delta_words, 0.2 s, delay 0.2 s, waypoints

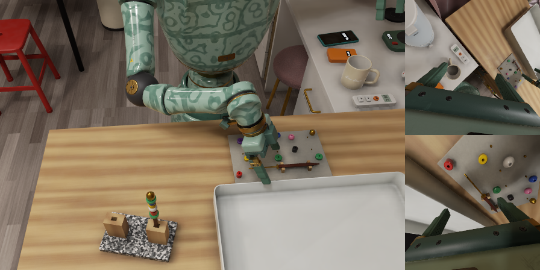R 179 801 570, 42 89 -20, 32 6 95, 110. L 529 594 939, 10 90 -42, -74 -22 -63, 110. Base. Camera 874, 0 77 64, 100 0 0

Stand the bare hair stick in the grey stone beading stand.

R right 40 up 34 away 28 tipaway 5 ccw 21 tipleft 12 L right 0 tipaway 0 B500500500
